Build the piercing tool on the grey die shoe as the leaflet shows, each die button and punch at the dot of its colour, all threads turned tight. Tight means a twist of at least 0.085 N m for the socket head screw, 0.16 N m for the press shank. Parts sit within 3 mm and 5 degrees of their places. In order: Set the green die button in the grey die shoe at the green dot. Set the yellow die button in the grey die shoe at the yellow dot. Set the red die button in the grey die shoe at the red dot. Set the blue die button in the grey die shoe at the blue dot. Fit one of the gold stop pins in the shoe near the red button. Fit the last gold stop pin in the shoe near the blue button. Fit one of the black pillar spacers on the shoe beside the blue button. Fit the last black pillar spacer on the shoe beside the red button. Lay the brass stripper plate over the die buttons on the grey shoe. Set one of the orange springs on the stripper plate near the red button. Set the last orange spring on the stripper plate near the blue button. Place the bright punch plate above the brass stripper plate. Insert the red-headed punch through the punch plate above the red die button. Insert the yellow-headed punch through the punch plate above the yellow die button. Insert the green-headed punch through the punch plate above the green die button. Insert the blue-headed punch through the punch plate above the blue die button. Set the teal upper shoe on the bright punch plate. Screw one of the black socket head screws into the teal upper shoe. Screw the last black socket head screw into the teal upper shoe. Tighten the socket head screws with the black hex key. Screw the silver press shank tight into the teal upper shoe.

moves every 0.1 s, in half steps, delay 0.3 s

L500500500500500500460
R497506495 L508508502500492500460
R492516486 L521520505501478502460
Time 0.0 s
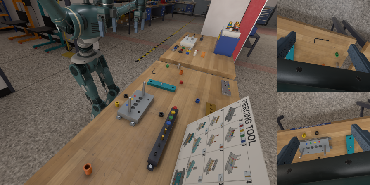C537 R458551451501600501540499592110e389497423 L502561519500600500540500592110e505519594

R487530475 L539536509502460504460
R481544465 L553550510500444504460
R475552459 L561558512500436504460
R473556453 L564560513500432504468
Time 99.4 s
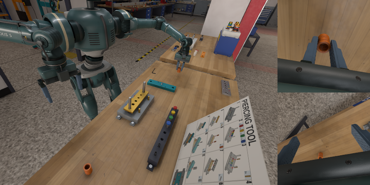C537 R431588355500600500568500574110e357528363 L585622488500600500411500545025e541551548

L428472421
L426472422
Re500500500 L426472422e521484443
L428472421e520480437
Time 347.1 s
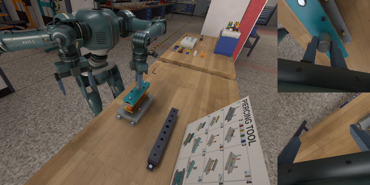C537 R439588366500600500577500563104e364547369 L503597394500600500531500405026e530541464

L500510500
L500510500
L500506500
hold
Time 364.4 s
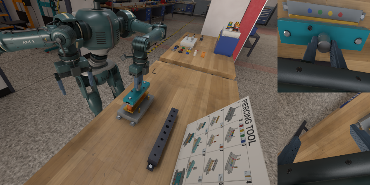C537 R439588366500600500577500563104e364547369 L503601394500600500563500578026e531548464

L500500500500590500500
L500500500500566500500
L500500500500534500500
hold
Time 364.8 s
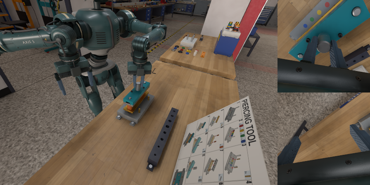C537 R439588366500600500577500563104e364547369 L503601394500600500600500507026e531548464

hold
L500498500500500500510
hold
hold
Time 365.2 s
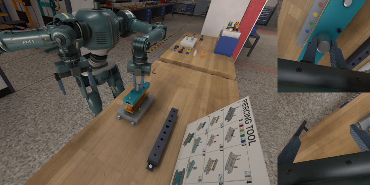C537 R439588366500600500577500563104e364547369 L503601394500600500599500485026e531548464

hold
L500502500500492500500
L500502500500454500500
L500500500500410500500
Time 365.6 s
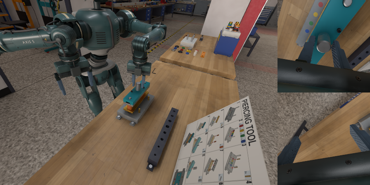C537 R439588366500600500577500563104e364547369 L503600394500600500599500485036e531548464

L500498500500390500500
L500500500500388500500
L500500500500388500500
L500500500500388500500
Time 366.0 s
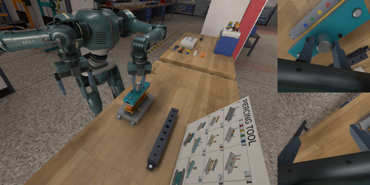C537 R439588366500600500577500563104e364547369 L503600394500600500596500529036e531548464

L500500500500388500500
L500500500499386498500
L500500500499386498500
L500500500500386500500
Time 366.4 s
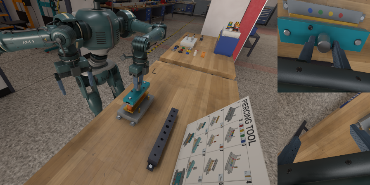C537 R439588366500600500577500563104e364547369 L503600394500600500543500590036e531547464

L500500500498386501500
L500498500500388500500
L500498500500386500500
L500500500500386500500
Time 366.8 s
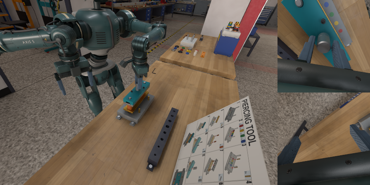C537 R439588366500600500577500563104e364547369 L503600394500600500461500592036e531547464

L500500500500388500500
L500500500500388500500
L500500500500386500500
L500500500500388500500
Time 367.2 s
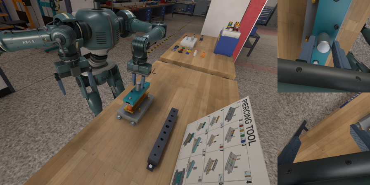C537 R439588366500600500577500563104e364547369 L503600394500600500402500522036e531546464

L500500500500388500500
L500500500500386500500
L500500500500388500500
L500500500500388500500
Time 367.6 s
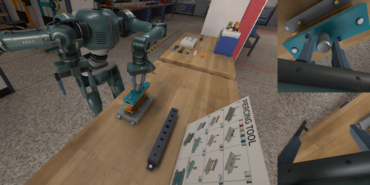C537 R439588366500600500577500563104e364547369 L503600394500600500413500450036e531546464

L500500500500386500500
L500498500500386500500
L500498500500386500500
L500500500500392500500
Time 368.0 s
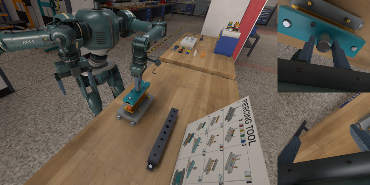C537 R439588366500600500577500563104e364547369 L503600394500600500479500402036e531545464

L500502500500410500500
L500500500500436500480
L500500500501466502500
L498500501501488502500
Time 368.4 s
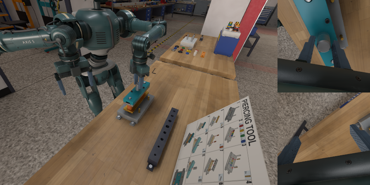C537 R439588366500600500577500563104e364547369 L503600394500600499557500418036e531543464

L500500500500498500500
hold
hold
L500500500500548500500
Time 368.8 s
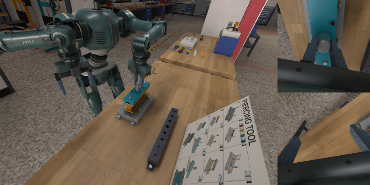C537 R439588366500600500577500563104e364547369 L503600394499600499574500433026e531543464

L500500500500594500500
L500500500500610500500
L500500500499614498500
L500500500499612498500
L500500500500614500500
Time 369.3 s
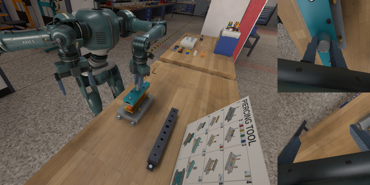C537 R439588366500600500577500563104e364547369 L503600394499600500547500412026e531544464

L500500500500612500500
L500500500497612499500
L500500500497614499500
L500500500498616501500
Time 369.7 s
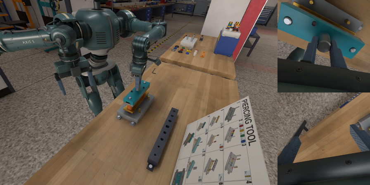C537 R439588366500600500577500563104e364547369 L503600394500600500466500406026e531545464

L499500498498614501500
L499500498498612501500
L499500498498614501500
L499500498498614501500
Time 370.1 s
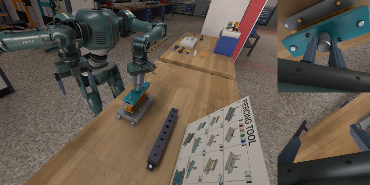C537 R439588366500600500577500563104e364547369 L503600394500600500407500463026e531546464

L499500498498614501500
L499500498498614501500
L499500498498612501500
L497500499498614501500
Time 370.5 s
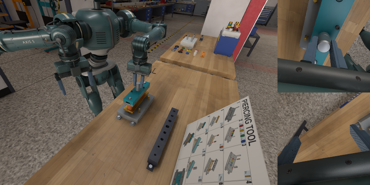C537 R439588366500600500577500563104e364547369 L503600394500600500411500545026e531546464

L497500499498612501500
L497500499499614503500
L497500499501614502500
L498500501500614500500
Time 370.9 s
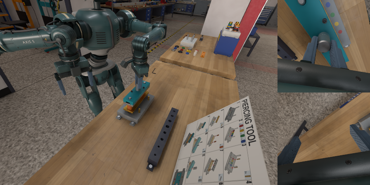C537 R439588366500600500577500563104e364547369 L503600394500600500474501597026e531547464

L498500501500612500500
L498500501501614502500
L498500501501612502500
L498500501500608500500
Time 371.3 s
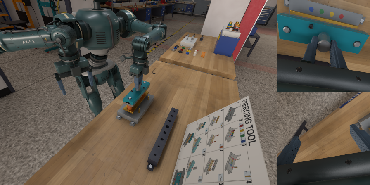C537 R439588366500600500577500563104e364547369 L503600394500600499555501583026e531548464

L498500501500590500500
L498500501500566500500
L498500501500536500500
hold
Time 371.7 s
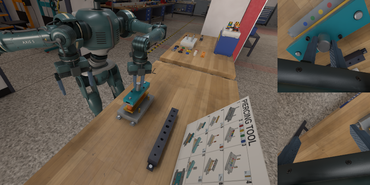C537 R439588366500600500577500563104e364547369 L503601394500600499600500507026e531548464

hold
L500500500500500500510
hold
hold
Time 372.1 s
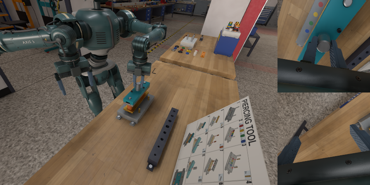C537 R439588366500600500577500563104e364547369 L503601394500600499599500485026e531548464

hold
L500500500500492500500
L500500500500454500500
L500500500500414500500
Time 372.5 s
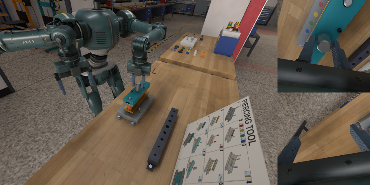C537 R439588366500600500577500563104e364547369 L503601394500600499599500484036e531548464

L500500500500396500500
L500498500500392500500
L500498500500394500500
L500500500498394501500
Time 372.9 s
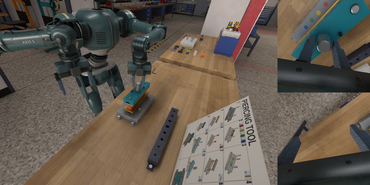C537 R439588366500600500577500563104e364547369 L503601394500600500599500517036e531548464

L500500500498392501500
L502500499500390500500
L500500500500392500500
L500500500500392500500
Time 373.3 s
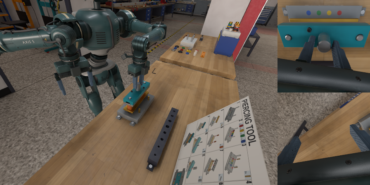C537 R439588366500600500577500563104e364547369 L503600394500600499557501582036e531548464

L500500500500392500500
L500500500500392500500
L500500500498392501500
L500500500498392501500
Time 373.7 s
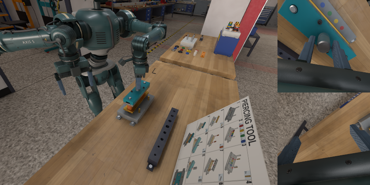C537 R439588366500600500577500563104e364547369 L503600394500600499479501598036e531547464

L501500502500390500500
L500498500500392500500
L500498500500394500500
L500500500500398500500
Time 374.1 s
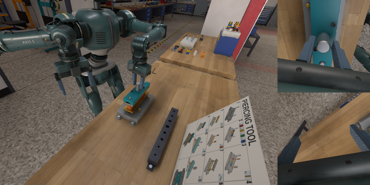C537 R439588366500600500577500563104e364547369 L503600394500600499415501553036e531547464

L500500500501414502500
L500500500501438502480
L500500500500468500500
hold
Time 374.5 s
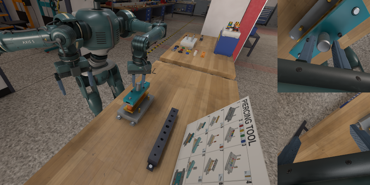C537 R439588366500600500577500563104e364547369 L503600394501600499403500476036e531546464

hold
L500500500500500500500
hold
hold
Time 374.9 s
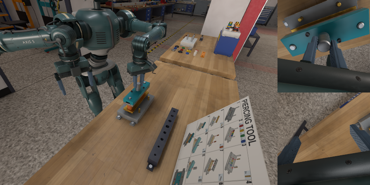C537 R439588366500600500577500563104e364547369 L503600394500600500414500449026e531546464

L500500500500544500500
L500500500500590500500
L500500500500606500500
L500500500500606500500
L500500500500608500500
L500500500500608500500
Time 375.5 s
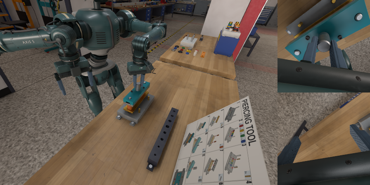C537 R439588366500600500577500563104e364547369 L503600394500600500402500480026e531546464

L500500500500608500500
L500500500500608500500
L500500500500608500500
L500500500500608500500
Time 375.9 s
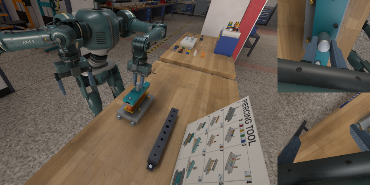C537 R439588366500600500577500563104e364547369 L503600394500600500417500556026e531547464

L500500500500608500500
L500500500500608500500
L500500500500608500500
L500500500500608500500
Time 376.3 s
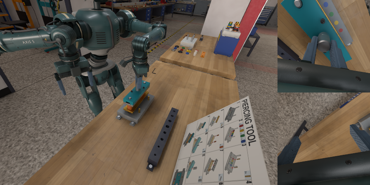C537 R439588366500600500577500563104e364547369 L503600394500600500493500600026e531547464

L500500500500608500500
L500500500500490500500
hold
L500500500500476500500
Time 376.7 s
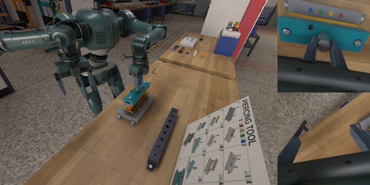C537 R439588366500600500577500563104e364547369 L503600394500600500559500581026e531548464

hold
hold
L500500500500526500500
L500500500500552500500
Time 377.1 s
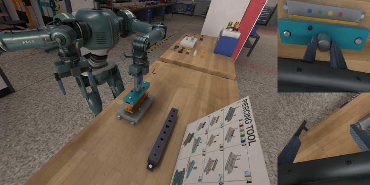C537 R439588366500600500577500563104e364547369 L503600394500600500556500583026e531548464

L500500500500564500500
L500500500500566500500
L500500500500566500500
L500500500500564500500
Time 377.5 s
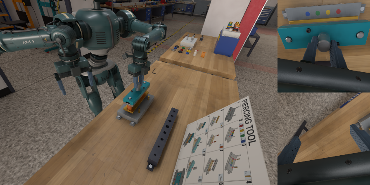C537 R439588366500600500577500563104e364547369 L503600394500600500574500567026e531548464

L500500500500554500500
L499500503500542500500
L499500503500524500500
L500500500
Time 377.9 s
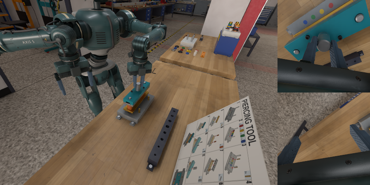C537 R439588366500600500577500563104e364547369 L503600394500600500596500528026e531548464

hold
hold
L500500500500500500510
hold
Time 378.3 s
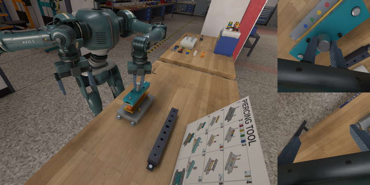C537 R439588366500600500577500563104e364547369 L503600394500600500599500514026e531548464

hold
hold
hold
hold
L500482500
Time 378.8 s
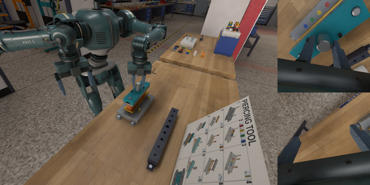C537 R439588366500600500577500563104e364547369 L503600394500600500599500514036e531548464

L501462502
L504448507
L509446518
L521448543
L532450567500500500524
